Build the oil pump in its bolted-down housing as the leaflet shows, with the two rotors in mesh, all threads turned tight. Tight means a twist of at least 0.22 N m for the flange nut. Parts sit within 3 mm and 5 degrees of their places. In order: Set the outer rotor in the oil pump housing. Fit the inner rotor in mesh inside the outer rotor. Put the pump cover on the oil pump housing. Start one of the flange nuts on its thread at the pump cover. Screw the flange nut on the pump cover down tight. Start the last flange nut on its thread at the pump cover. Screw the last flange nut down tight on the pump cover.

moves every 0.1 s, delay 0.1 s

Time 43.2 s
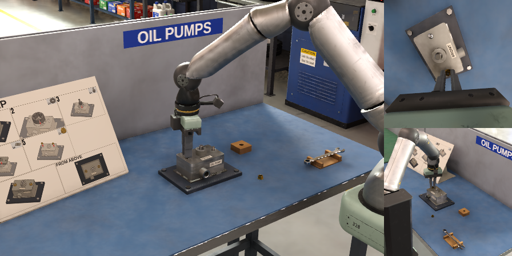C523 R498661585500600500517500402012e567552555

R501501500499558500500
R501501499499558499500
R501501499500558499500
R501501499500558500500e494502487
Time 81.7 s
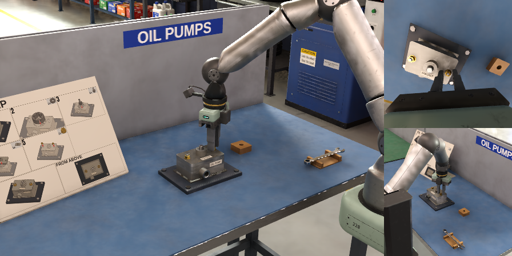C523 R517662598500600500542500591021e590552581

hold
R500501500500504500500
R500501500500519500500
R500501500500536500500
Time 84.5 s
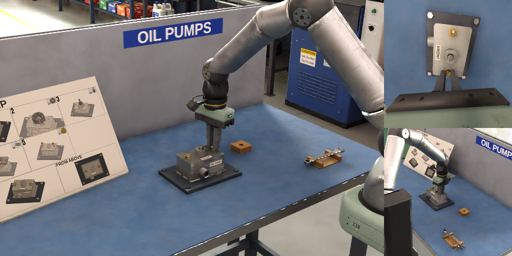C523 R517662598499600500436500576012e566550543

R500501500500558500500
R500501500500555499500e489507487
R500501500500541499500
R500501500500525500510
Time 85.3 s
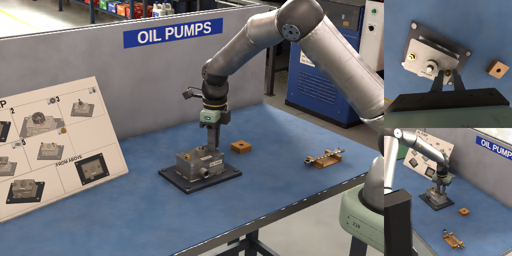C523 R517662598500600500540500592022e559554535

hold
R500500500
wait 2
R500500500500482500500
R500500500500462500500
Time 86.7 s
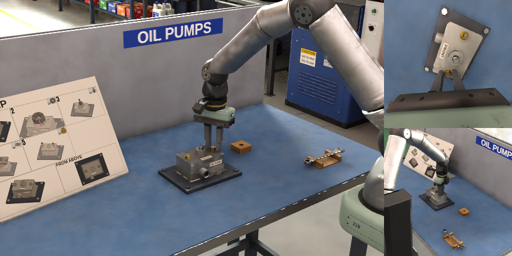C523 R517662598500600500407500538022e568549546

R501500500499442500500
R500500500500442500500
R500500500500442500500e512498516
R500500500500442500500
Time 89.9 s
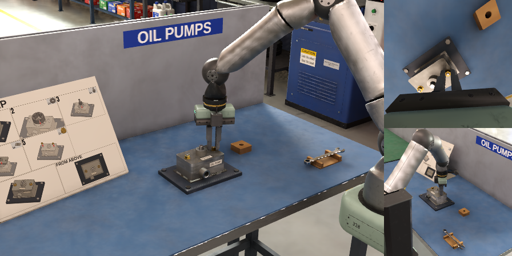C523 R517662598500600500600500501012e585549572

R500500500500558499500
R500501500500558499500
R500501500500558500500
R500502500500558500500
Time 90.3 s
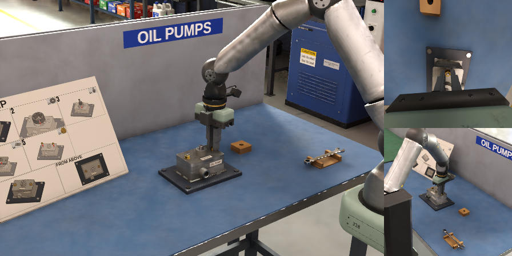C523 R517662598500600500564500423012e580548565

R500503500500558500500
R500504500500558500500
R500505500500559500500
R500505500500559500500e490503490
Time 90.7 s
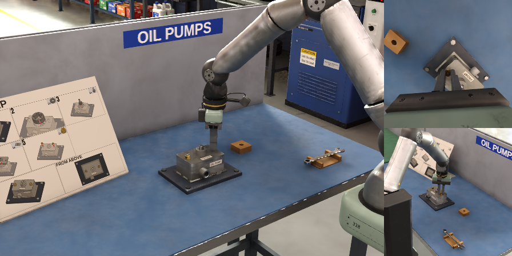C523 R517662598500600500480500402012e576547559

R500506500500558500500
R500507500499558500500
R500508499499558500500
R500509499500558499500
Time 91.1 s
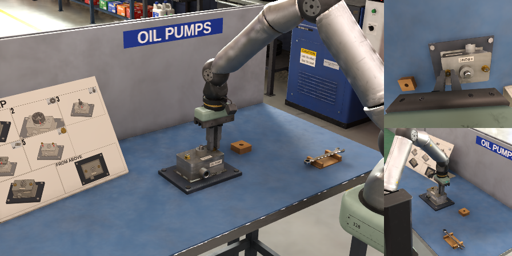C523 R517662598500600500411500455012e572548553

R500509499500558499500
R500510499500558500500
R500510499500558500500
R500510499499558500500
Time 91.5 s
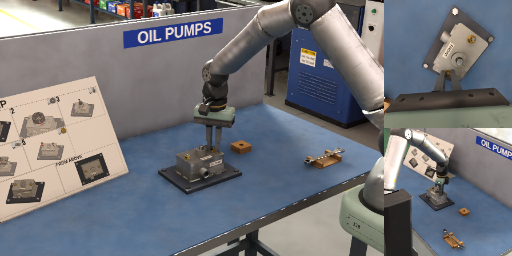C523 R517663598500600500409499541013e567549546

R500511500500558500500
R500511500500558499500
R500512499500558499500e485511488
R500512499500555500500e486511488
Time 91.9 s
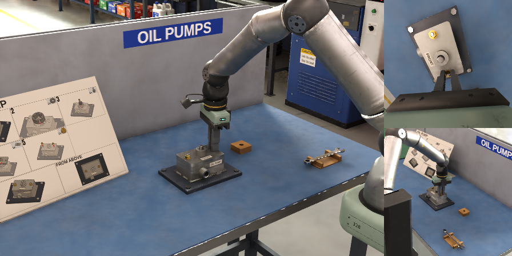C523 R517663598499600500475500597012e562552539

R500512500500541500500e488511490
R500511500500527499500
R500511500500520499500
R500511500500517499500
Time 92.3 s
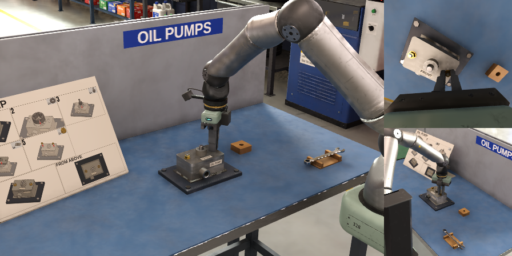C523 R517663598499600500538500593012e558555534

R500511500500516499500
R500511500500515499500
R500511500500514500500
R500511500500512500500
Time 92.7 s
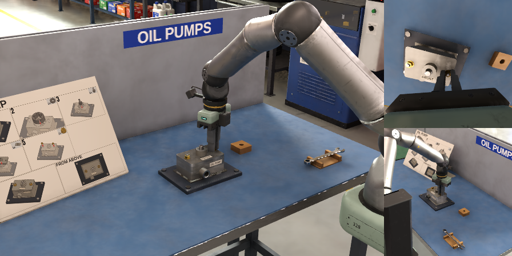C523 R517663598500600500559500581012e557556532

R500511499500510499500
R500511499500509499500
hold
R501511499499502499500
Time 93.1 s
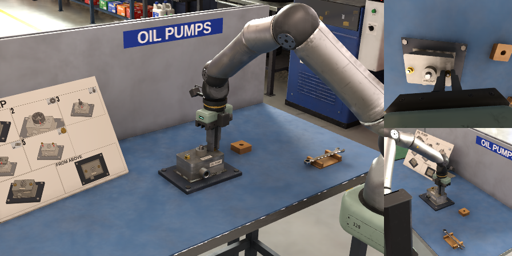C523 R517663598499600501571500571013e556557531

hold
hold
R501506499500500499511
R501501499
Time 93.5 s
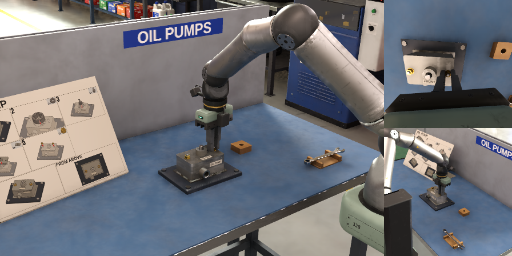C523 R517663598499600500572500569013e555557531

R500499500
R500499500
hold
hold
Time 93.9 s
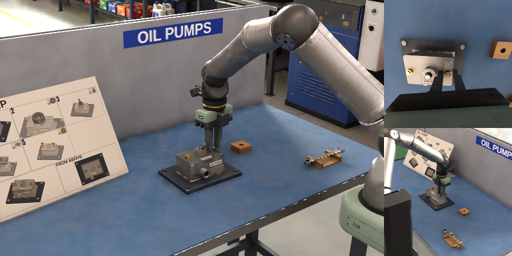C523 R517663598500600500572500569024e556557531

hold
hold
R500491500
R500482500
R500475500500496500500
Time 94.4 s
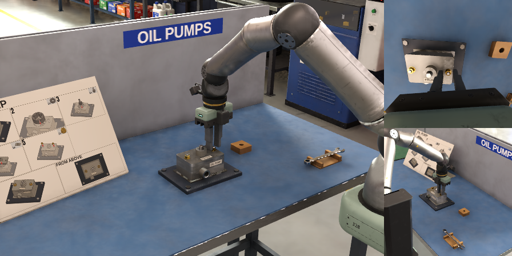C523 R517660598500600500572500569024e556557530

R501471500500492500500
R502468499500488500500
R505468497500485500505
R509470494500484500500
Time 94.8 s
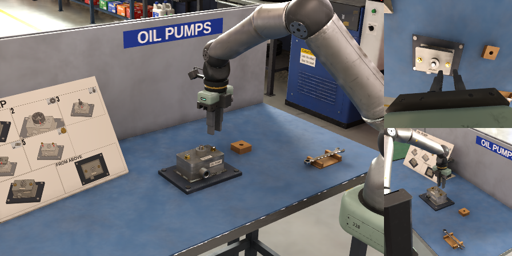C523 R518647598500600501561500579024e562551529

R513472491499484500509
R517474488499484500500
R521476487500485500504
R521480487500487500500
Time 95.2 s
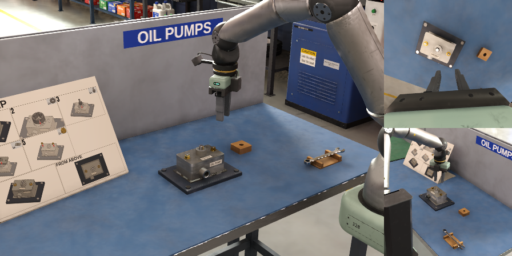C523 R524635593499600500540500592039e574542527

R517485488500489499500
R512490492500492499500
R508493495500495500500
R504497498
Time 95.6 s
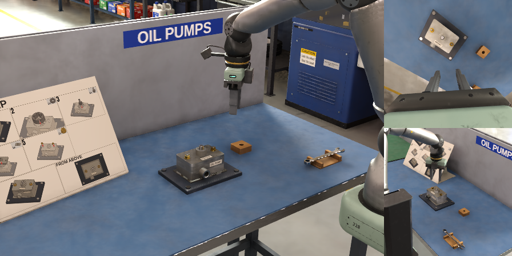C523 R531629589499600500526500596038e586536526

hold
hold
R500500500
hold
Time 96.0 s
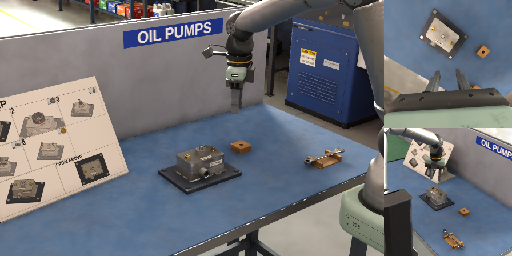C523 R532628588499600500525500597038e588535526

hold
hold
hold
hold
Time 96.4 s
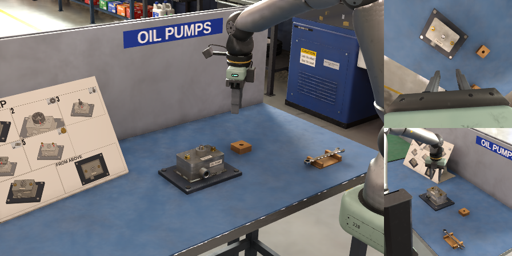C523 R532628588499600500525500597038e588535526

hold
hold
hold
hold
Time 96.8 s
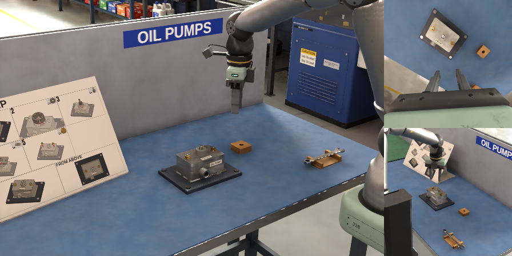C523 R532628588499600500525500597038e588535526

done
